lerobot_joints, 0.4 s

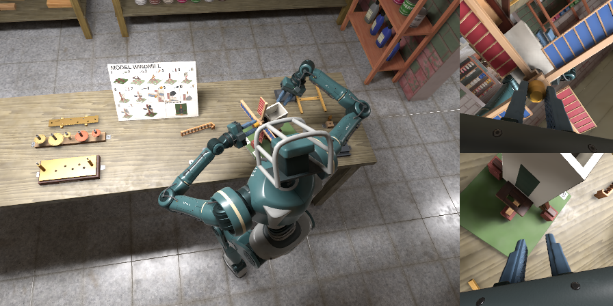R joints 87 79 -73 103 -64 93 -116, 402 -340 208, 0 44 -90, 59 72 35, 28. L joints 49 28 -62 120 93 -24 -79, 344 -123 246, -1 -100 2, 65 1 76, 25. Torso joints 346. Base. Camera -197 485 1472, 35 -31 -88, -56 -83 7
{"right_j1.pos": 86.5, "right_j2.pos": 79.2, "right_j3.pos": -72.5, "right_j4.pos": 102.6, "right_j5.pos": -63.9, "right_j6.pos": 92.5, "right_j7.pos": -116.5, "right_grip.pos": 25, "left_j1.pos": 49.2, "left_j2.pos": 27.9, "left_j3.pos": -62.3, "left_j4.pos": 120.5, "left_j5.pos": 93.0, "left_j6.pos": -23.7, "left_j7.pos": -79.2, "left_grip.pos": 23, "t1.pos": 345.6, "forward.pos": 0.0, "left.pos": 0.0, "turn_left.pos": 0.0}

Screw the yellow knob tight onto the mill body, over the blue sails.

{"right_j1.pos": 86.6, "right_j2.pos": 79.1, "right_j3.pos": -72.5, "right_j4.pos": 102.6, "right_j5.pos": -63.9, "right_j6.pos": 92.7, "right_j7.pos": -116.4, "right_grip.pos": 25, "left_j1.pos": 48.7, "left_j2.pos": 27.5, "left_j3.pos": -61.4, "left_j4.pos": 120.8, "left_j5.pos": 90.7, "left_j6.pos": -24.6, "left_j7.pos": -126.4, "left_grip.pos": 18, "t1.pos": 344.6, "forward.pos": 0.0, "left.pos": 0.0, "turn_left.pos": 0.0}
